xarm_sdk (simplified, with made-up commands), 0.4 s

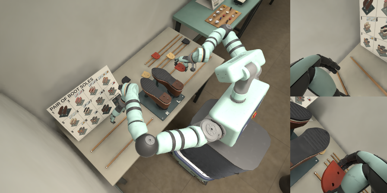R 453 -83 214, 1 0 -100, 100 5 1, 60, tips 13 2 105, 18 75 105, 3 76 105. L 509 421 215, 3 0 -100, 0 -100 0, 67, tips 13 0 105, 17 -79 105, 4 -79 106. Base. Camera 137 604 1158, 32 -35 -88, -74 -67 -1
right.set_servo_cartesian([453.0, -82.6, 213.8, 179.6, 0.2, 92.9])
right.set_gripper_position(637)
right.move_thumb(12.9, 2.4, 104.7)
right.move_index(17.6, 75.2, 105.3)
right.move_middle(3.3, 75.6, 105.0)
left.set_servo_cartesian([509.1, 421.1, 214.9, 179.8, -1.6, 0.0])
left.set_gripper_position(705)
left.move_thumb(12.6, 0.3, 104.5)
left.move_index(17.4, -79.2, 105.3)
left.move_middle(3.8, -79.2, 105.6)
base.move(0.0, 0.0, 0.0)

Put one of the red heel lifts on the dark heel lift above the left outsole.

right.set_servo_cartesian([406.7, -3.5, 231.5, 180.0, -0.1, 90.9])
right.set_gripper_position(479)
right.move_thumb(13.0, 13.5, 104.8)
right.move_index(17.5, 68.8, 105.4)
right.move_middle(3.3, 71.1, 104.9)
left.set_servo_cartesian([508.9, 421.8, 214.6, 179.7, -1.7, 0.0])
left.set_gripper_position(704)
left.move_thumb(13.2, 0.2, 104.5)
left.move_index(17.3, -79.6, 105.2)
left.move_middle(3.9, -79.2, 105.6)
base.move(0.1, -0.2, 0.0)
